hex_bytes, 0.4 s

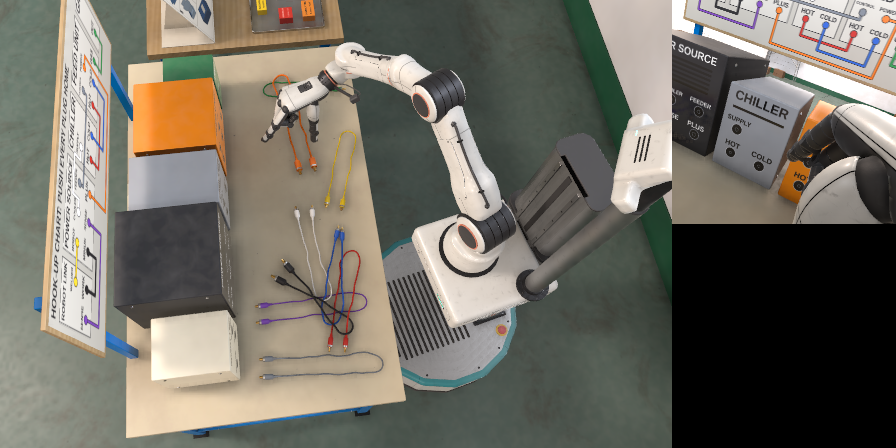R -102 1510 896, -25 88 -41, -90 -36 -22, 97, tips 21 -16 175, 22 143 178, 9 62 106, -14 57 94, -30 56 85. Base. Camera 1683, 2 93 38, 100 -3 0

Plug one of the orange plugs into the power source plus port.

8566BF81C9859378344A2800800800800800800800800800800800800800800800800800800
